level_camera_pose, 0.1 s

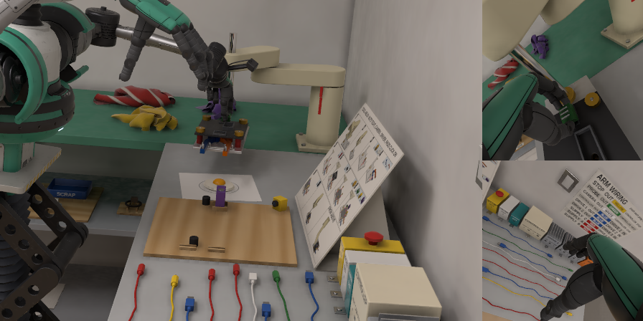R -94 257 1175, 0 100 0, 100 0 -7, 96, tips 15 -12 123, 21 106 124, 4 106 125, -13 107 122, -28 104 102. L 1 573 2193, 10 99 8, -9 9 -99, 25, tips 15 -27 124, 24 -67 125, 6 -67 125, -10 -42 56, -22 -42 51. Base. Camera 713, 2 31 95, 100 -8 0
R476564544500600500600500493096t500500500i500500500m500500500r500500500l500500500 L500643798510599508491509401025t500500500i500500500m500500500r500500500l500500500 B500500500

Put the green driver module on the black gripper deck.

L500644798510599508491509401010t502482494i499510498m500508497r500501500l501501501
